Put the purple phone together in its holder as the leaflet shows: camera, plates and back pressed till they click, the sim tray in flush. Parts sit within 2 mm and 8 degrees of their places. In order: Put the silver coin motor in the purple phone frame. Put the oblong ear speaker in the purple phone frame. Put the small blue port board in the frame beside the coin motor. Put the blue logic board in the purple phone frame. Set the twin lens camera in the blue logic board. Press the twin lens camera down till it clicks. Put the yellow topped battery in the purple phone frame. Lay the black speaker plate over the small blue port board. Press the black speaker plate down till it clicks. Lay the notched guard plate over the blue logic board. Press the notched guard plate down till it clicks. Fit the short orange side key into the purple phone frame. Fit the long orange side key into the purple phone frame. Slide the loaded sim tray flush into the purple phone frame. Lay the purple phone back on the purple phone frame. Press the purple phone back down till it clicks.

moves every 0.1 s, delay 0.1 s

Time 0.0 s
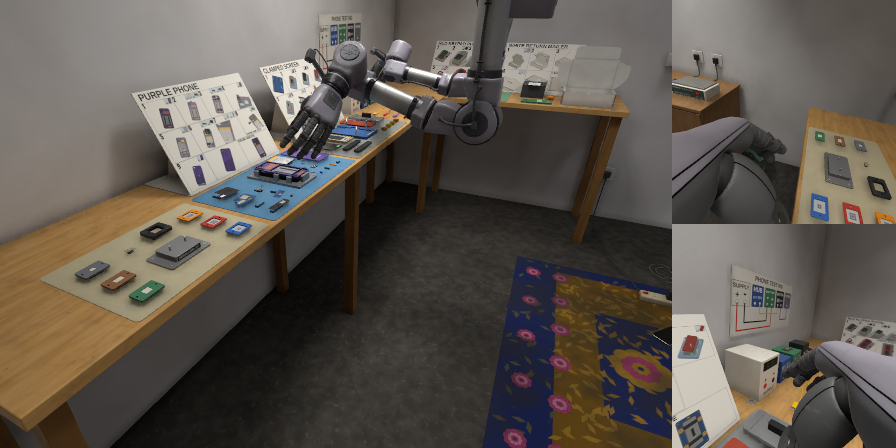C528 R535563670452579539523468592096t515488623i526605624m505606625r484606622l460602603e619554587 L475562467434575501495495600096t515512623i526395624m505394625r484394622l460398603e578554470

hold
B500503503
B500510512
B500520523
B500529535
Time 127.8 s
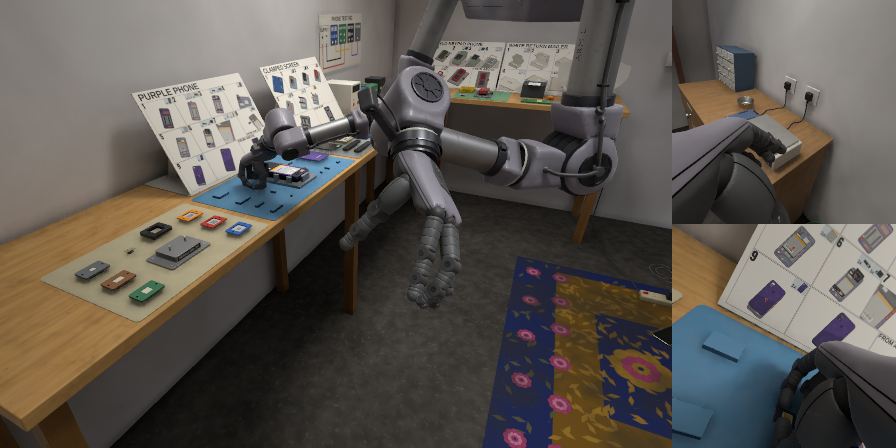C528 R441614516496600496423499564002t515533608i522557610m505543566r488541558l473539554e542548507 L513562342445575463439495579096t515512623i526395624m505394625r484394622l460398603e596554403

R500484501500499500500
R501476506500498500500m500501498r500501499l500501498
R503471516500497500500
R505478525500497499500
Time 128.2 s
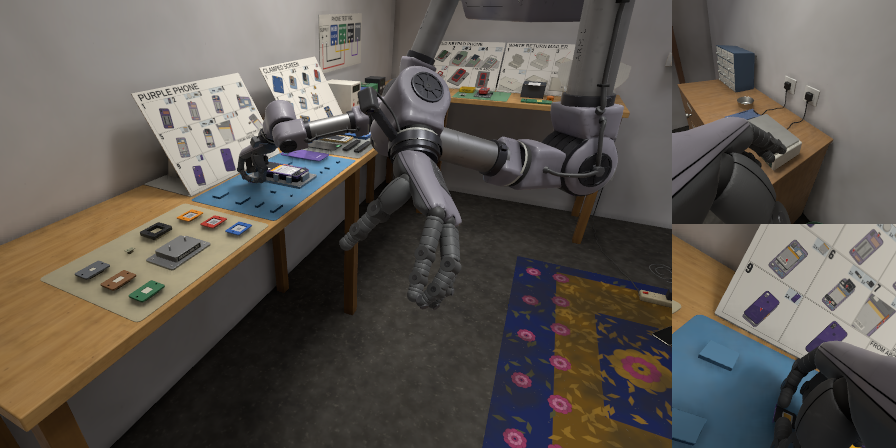C528 R441608517496600496422499563002t515533608i522557610m505544564r488542557l472539552e543549507 L513562342445575463439495579096t515512623i526395624m505394625r484394622l460398603e596554403

R506497527500497499500
R505511521500498500500
R503515511
R500511503
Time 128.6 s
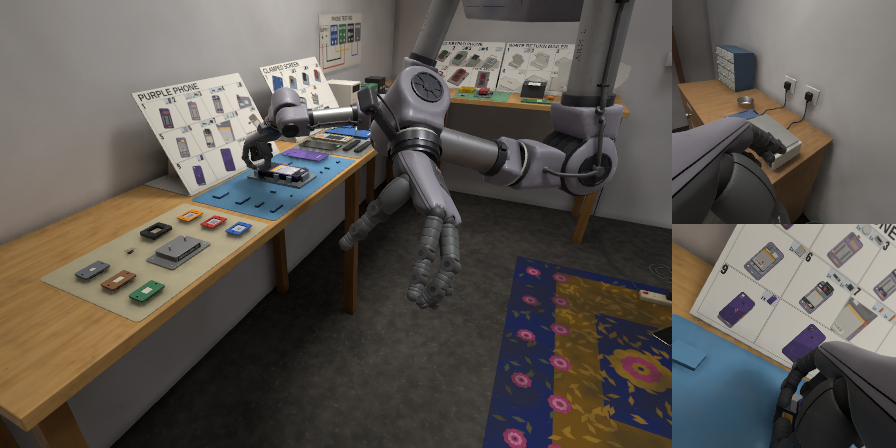C528 R444604527497600496420500559003t515533608i522557610m505544563r488542556l472540551e547551515 L513562342445575463439495579096t515512623i526395624m505394625r484394622l460398603e596554403

R500505499500499500500
hold
R500500500500500500500
hold
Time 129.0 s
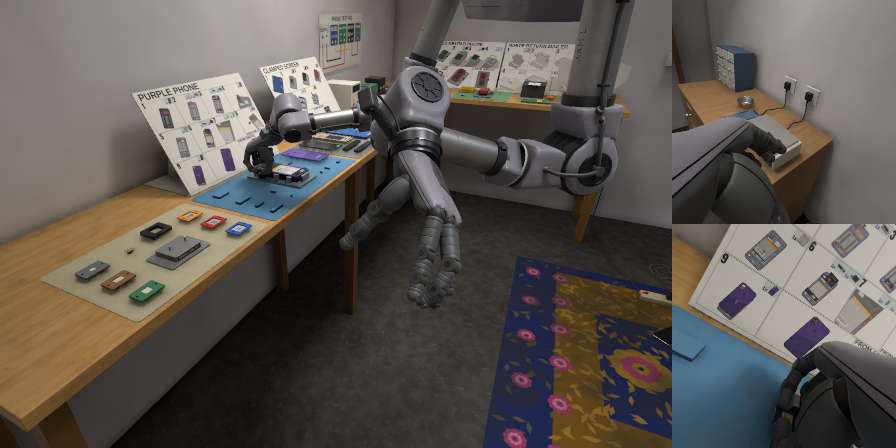C528 R444607528497600496419500559003t515533608i522557610m505544563r488542556l472540551e547551516 L513562342445575463439495579096t515512623i526395624m505394625r484394622l460398603e596554403

R500500501
R500500502
R501500502
R501500502
R501501502
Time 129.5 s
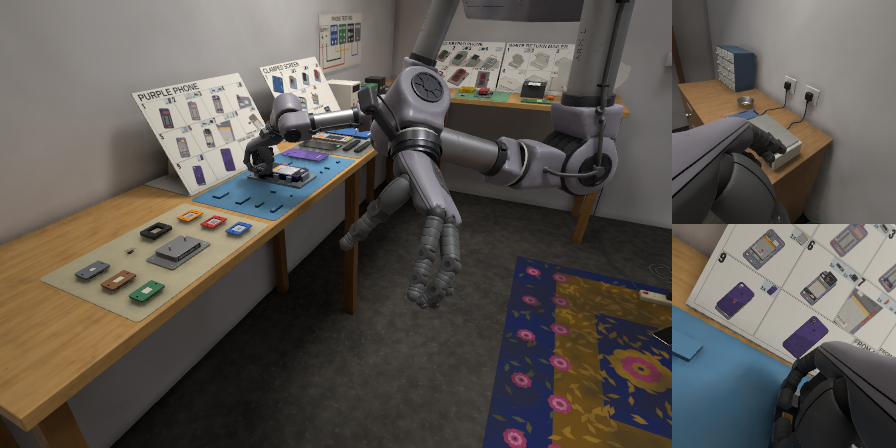C528 R444607528497600496419500559003t515533608i522557610m505544563r488542556l472540551e547551516 L513562342445575463439495579096t515512623i526395624m505394625r484394622l460398603e596554403

hold
R500502501
R501502501
hold
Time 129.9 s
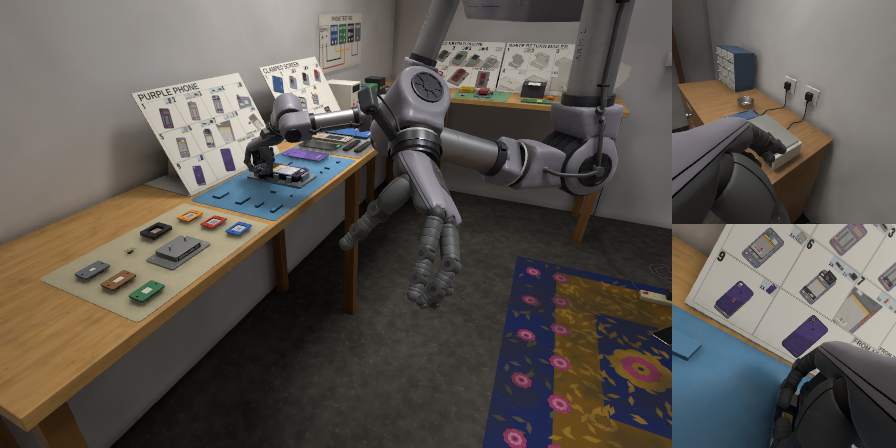C528 R444608529497600496419500559003t515533608i522557610m505544563r488542556l472540551e547551517 L513562342445575463439495579096t515512623i526395624m505394625r484394622l460398603e596554403

hold
R500499501
R500498501
hold
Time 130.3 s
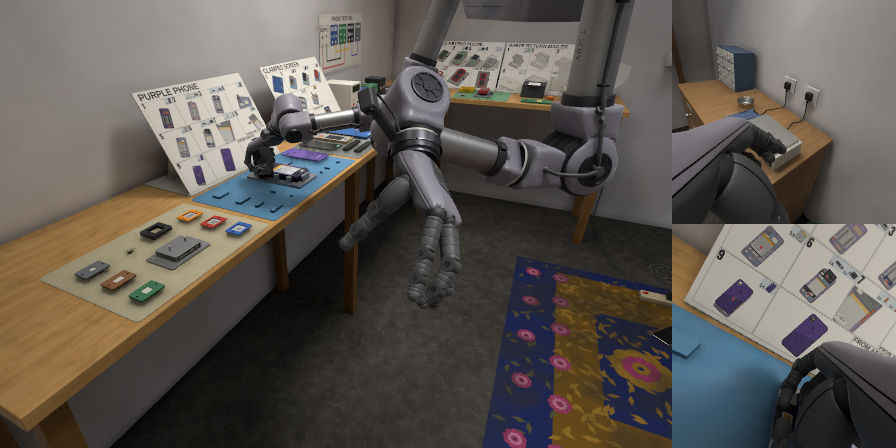C528 R444608529497600496419500559003t515533608i522557610m505544563r488542556l472540551e547551517 L513562342445575463439495579096t515512623i526395624m505394625r484394622l460398603e596554403

R500501500
hold
R501500501
R501500502
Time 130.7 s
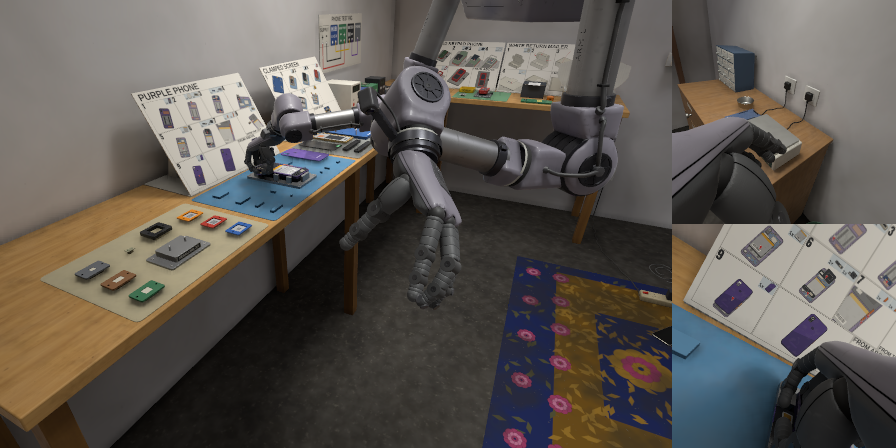C528 R444608529497600496419500559003t515533608i522557610m505544563r488542556l472540551e547551517 L513562342445575463439495579096t515512623i526395624m505394625r484394622l460398603e596554403

hold
hold
hold
R501500501
R502500502
